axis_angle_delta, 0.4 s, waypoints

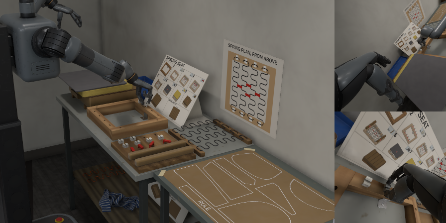R 632 9 57, -1 -15 -99, 93 -36 5, 6, tips 18 32 123, 25 63 124, 6 45 64, -14 43 56. L 431 490 392, 16 -7 -98, -86 49 -18, 96, tips 17 13 122, 29 -106 123, 6 -107 125, -18 -107 121. Base. Camera -582 -1996 960, 52 77 -38, 83 -56 1

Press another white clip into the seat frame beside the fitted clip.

right position: 0.0 0.1 -1.1; rotation: -0.06 -0.09 -0.99 4.3; gripper: 0.0; thumb: 0.6 2.7 -1.1; index: -0.2 -2.8 -1.3; middle: 0.0 0.0 0.0; ring: 0.0 0.0 0.0
left position: 0.0 -0.1 0.0; rotation: 0.05 0.36 0.93 0.7; thumb: 0.0 0.0 0.0
base: 0.0 0.0 0.0
